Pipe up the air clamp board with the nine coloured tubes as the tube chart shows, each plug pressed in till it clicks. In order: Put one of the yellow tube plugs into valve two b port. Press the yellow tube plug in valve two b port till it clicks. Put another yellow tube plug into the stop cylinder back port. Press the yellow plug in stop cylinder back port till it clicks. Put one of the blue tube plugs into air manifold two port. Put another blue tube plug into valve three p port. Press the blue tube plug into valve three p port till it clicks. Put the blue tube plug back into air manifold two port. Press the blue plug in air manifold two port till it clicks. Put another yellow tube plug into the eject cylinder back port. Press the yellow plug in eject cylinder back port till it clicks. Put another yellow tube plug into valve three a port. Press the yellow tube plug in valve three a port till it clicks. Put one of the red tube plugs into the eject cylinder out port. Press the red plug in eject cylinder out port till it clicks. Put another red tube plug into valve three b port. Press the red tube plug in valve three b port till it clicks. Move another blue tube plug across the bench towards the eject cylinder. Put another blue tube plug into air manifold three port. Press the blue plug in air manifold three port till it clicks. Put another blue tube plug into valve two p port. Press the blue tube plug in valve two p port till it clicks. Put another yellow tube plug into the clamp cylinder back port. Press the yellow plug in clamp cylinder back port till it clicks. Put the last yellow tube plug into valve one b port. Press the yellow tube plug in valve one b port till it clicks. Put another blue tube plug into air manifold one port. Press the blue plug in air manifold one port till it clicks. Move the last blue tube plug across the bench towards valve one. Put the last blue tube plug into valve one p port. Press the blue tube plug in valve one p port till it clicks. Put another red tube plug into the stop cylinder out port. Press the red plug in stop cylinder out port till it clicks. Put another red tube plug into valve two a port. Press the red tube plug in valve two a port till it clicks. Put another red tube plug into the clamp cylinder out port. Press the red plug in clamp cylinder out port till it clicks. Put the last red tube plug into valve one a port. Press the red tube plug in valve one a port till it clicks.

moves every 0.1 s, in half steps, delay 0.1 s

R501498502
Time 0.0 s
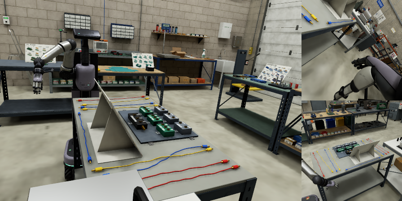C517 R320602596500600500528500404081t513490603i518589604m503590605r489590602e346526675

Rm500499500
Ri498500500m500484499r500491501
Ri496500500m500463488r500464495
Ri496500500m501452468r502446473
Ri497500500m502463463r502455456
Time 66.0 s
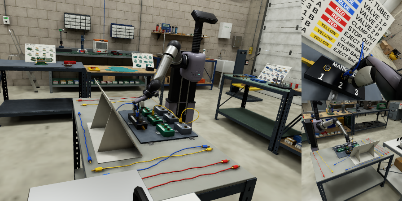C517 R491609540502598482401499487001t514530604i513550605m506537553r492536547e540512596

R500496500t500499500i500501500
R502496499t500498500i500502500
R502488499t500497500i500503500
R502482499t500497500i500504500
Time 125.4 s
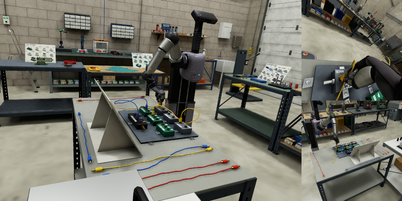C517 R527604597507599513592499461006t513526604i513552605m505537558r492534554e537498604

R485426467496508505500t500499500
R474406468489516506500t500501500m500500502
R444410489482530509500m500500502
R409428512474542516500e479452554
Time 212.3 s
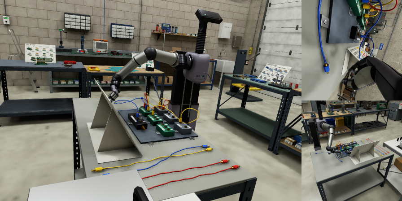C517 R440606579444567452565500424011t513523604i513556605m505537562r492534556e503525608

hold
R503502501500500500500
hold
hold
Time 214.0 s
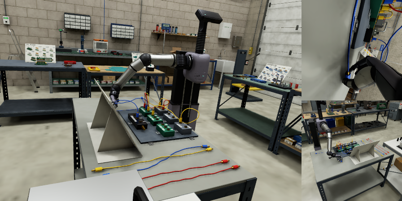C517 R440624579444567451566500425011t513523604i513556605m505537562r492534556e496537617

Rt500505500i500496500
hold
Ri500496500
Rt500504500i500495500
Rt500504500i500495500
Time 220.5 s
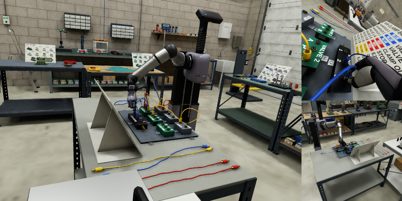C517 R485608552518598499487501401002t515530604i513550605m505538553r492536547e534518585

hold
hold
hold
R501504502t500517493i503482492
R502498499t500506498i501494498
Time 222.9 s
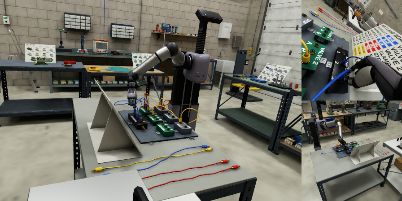C517 R485603552517599498487500401004t512528604i513552605m505537562r492534555e535514586

R503498501t501506499i501493498m500500499r500500499
R503502501t500502500i500497500m500499500r499500500
R503508501t501505498i501494498
R502518504t501511496i502488496m500500498r500500498
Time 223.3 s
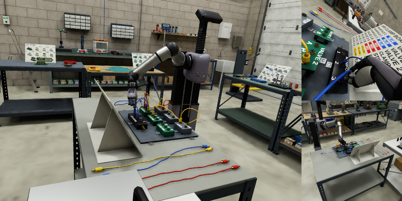C517 R486603552516599498487500401000t513530604i513548605m506537562r491534555e536514586

R502530504t502519492i504481491m500500497
R503536505t502519492i504481491
R501542506m500500497r500500498
R501542506r500500498
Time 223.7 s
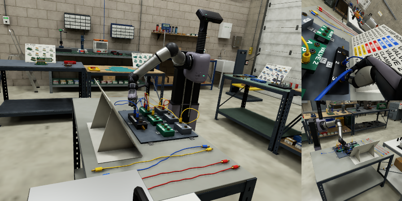C517 R486605552515599497487499401000t513532603i514546604m506537559r492534553e535515585

Rm500500497r500500498
R503524505
R502508504m500500497r500500498
R501500502
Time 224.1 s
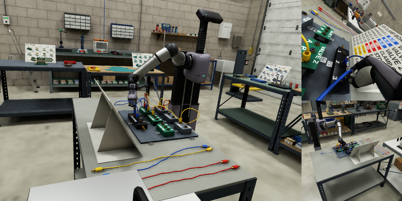C517 R486606552515599496487498401000t513532603i514546604m506537556r492534551e534516585

R501498502
Rm500501498r500501498
hold
hold
Rt502516493i503483492
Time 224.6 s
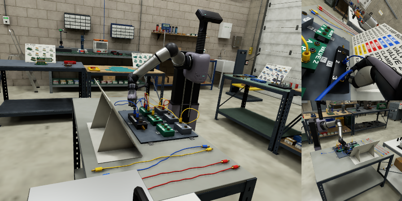C517 R486605552516599498487500401000t513532603i514546604m506538553r492535548e535515585

R502500504501500502500t501506498i501493497m500498503r500499503
Rt500495501i499505500m500499507r500498505
R501498502t500490502i498510501m500499508r500498506
R490486503t500489502i499510501r500500505
R478468505t500493501i499508501m499500503
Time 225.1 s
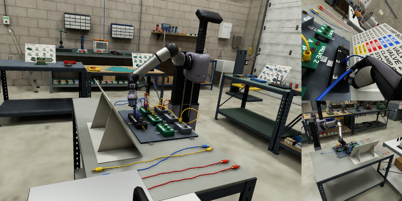C517 R485605552515599498487500401005t513527604i513552605m506536560r492533553e535515585

R467442506i500502500
R465422507
R471414504m500500501
R481418503
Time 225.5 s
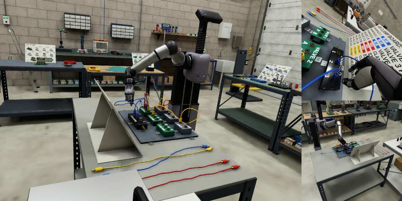C517 R480596553515599498487500401012t513522605i513556605m505536562r492534555e534513587

R492434502
R499452503499500498500t500501500
R501472502
hold
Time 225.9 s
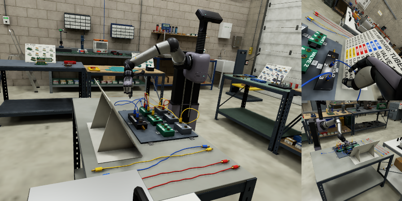C517 R478585553516599498487500401012t513522605i513556605m505536563r492534555e536508588

hold
R503498501
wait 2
B502501499
B508503498
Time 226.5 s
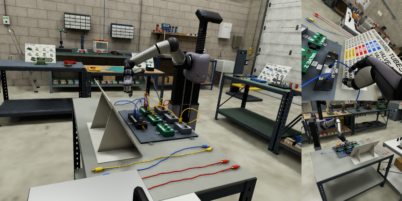C517 R478584553516599498487500401011t513523605i513556605m505536563r492534555e536507589

B517505495
B527508493
B535511490
B543514488
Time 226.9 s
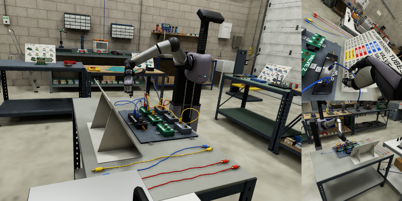C517 R480584550516599497486500401011t513523605i513556605m505536563r492534555e539507584

B550516486
B555517485
B559518484
B563520483
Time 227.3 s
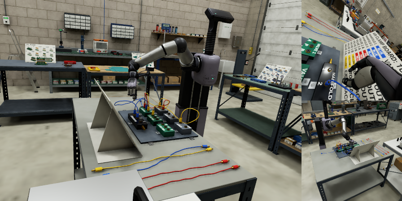C517 R486584535516599497482500402011t513523605i513556605m505536563r492534555e546507567

B566521482
B566520482
B565520482
B564520482
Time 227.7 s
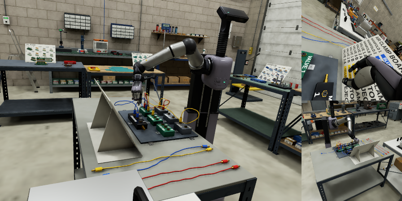C517 R494584515516599496476500403011t513523605i513556605m505536563r492534555e555507544

B561519483
B556517484
B550516486
R500498504500500500500 B544514488
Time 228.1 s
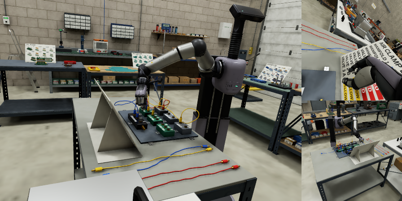C517 R500585497515599496471500404011t513523605i513556605m505536563r492534555e563507523

B536511490
B528509492
B519506495
B510503497
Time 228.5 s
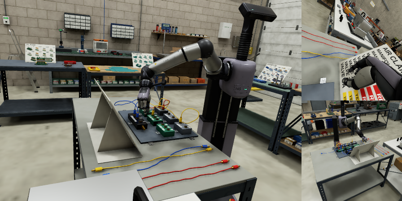C517 R503585485515599495468500405011t513523605i513556605m505536563r492534555e567507509

hold
hold
hold
hold
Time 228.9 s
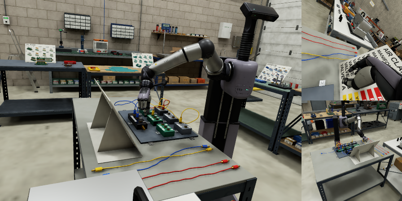C517 R503585484515599495468500405011t513523605i513556605m505536563r492534555e567507507

hold
R501498524501500502500
R500498552501502506500
R498498590503502510500
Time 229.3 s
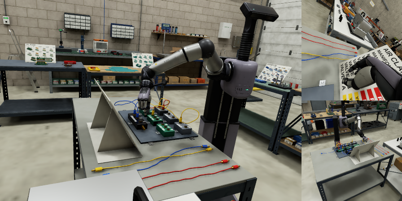C517 R504585484515599495468500405011t513523605i513556605m505536563r492534555e567507507

R497498615505504513500
R497498635507504517500
R497498649508506519500
R497498656509508520500
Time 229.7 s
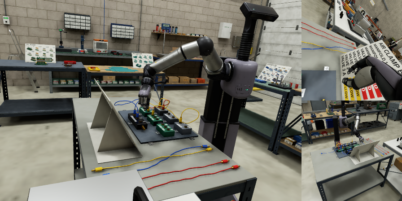C517 R502585502508600497466500406011t513523605i513556605m505536563r492534555e566504510

R496500658510510522500
R496500658510512524500
R496500658511516526500
R496498658514520526500
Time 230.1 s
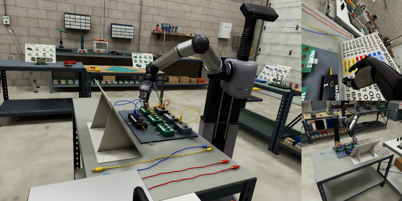C517 R501585528495600502461500408011t513523605i513556605m505536563r492534555e561503515

R496498658515522528500
R496498658517524527500
R495500657517528527500
R495500657519532526500
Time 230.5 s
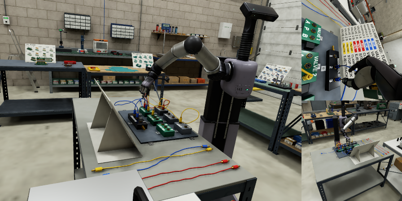C517 R499585555480597511450499413011t513523605i513556605m505536563r492534555e554505521

R495500657520534525500
R495500657522536524500
R494500655523540522500
R492500656523542522500e456542557
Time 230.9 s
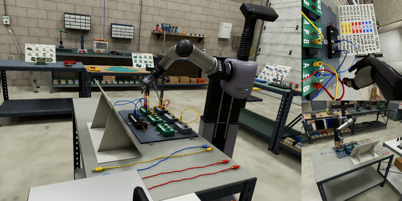C517 R498585583470592526435500424011t513523605i513556605m505536563r492534555e545510529

R492500656525542521500e459542560
R492502656526544518500
R491506654525544516500
R490516652524544515500
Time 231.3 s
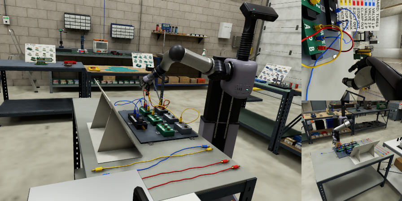C517 R496585610468583546418500443011t513523605i513556605m505536563r492534555e538518539

R489530649524544512500
R488554640523542508500
R491574627520540508500
R494586600516532505500
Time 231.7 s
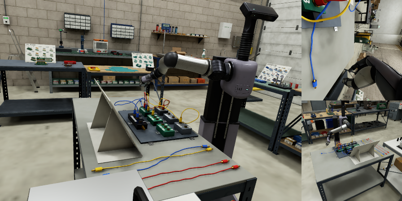C517 R494589636477574564406500465011t513523605i513556605m505536563r492534555e533529550

R496586574512526505500
R498570547508516502500
R499552528505510502500
R500532513
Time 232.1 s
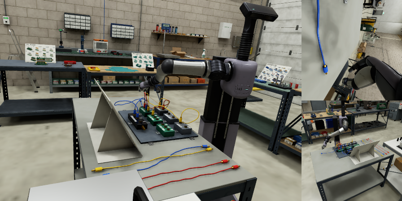C517 R493603652486568572402500481011t513523605i513556605m505536563r492534555e532539561

R501518506
hold
hold
hold
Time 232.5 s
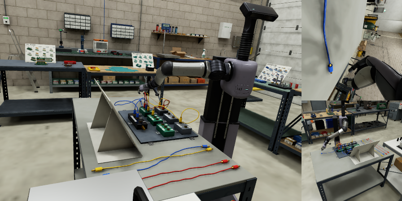C517 R493608654487567573402500483011t513523605i513556605m505536563r492534555e532542563

hold
hold
hold
R501496497
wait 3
R499518503
R495542507
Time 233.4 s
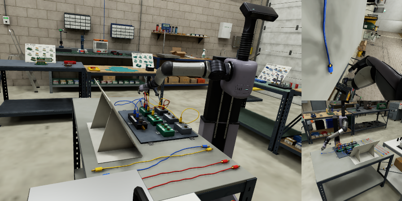C517 R493608654487567573402500483011t513523605i513556605m505536563r492534555e532542563

R495564507
R496570505
R500562500
R502546499
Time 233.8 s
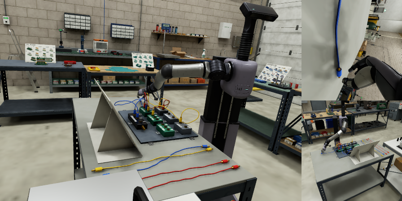C517 R491618655487567573402500483011t513523605i513556605m505536563r492534555e533547567

R503530496
R501516497
R502506499
hold
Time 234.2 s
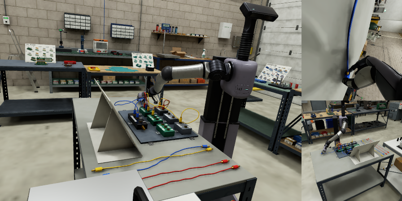C517 R491624655487567573402500483011t513523605i513556605m505536563r492534555e534550570

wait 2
Rt500506500i500495500
R502498499500502500500
Ri500495500
Rt500506500i501495500
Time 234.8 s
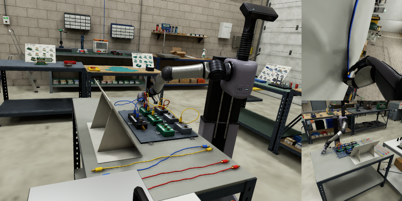C517 R492624656487567573401500483006t513527605i513553605m505536563r492534555e534550570

Rt500502499i500498499
Rt500506498i501494498m500500499r500500499
Rt501510496i501490496m500500497r500500497
Rt501512496i502489496
